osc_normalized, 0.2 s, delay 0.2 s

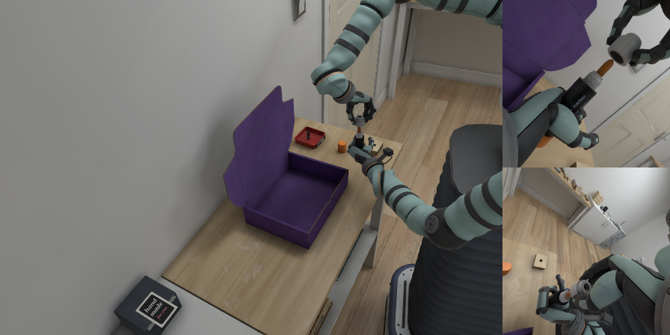R 409 -128 1007, -7 1 -100, -81 -58 5, 22, tips 12 22 104, 18 56 105, 3 56 105. L 398 -179 900, -8 -100 4, -99 9 6, 1, tips 5 -16 104, 16 -30 61, 5 -29 60. Base. Camera 345 846 1723, 30 -67 -67, -95 -30 -12

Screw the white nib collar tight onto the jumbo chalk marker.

[0.001, 0.002, -0.022, 0.000, 0.000, 0.000, 0.82, 0.000, 0.000, 0.000, 0.000, 0.000, 0.000, 0.000, 0.000, 0.000, 0.000, 0.000, 0.000, 0.000, 0.000, 0.000, 0.92, 0.000, 0.000, 0.000, 0.000, 0.000, 0.000, 0.000, 0.000, 0.000, 0.000, 0.000, 0.000]
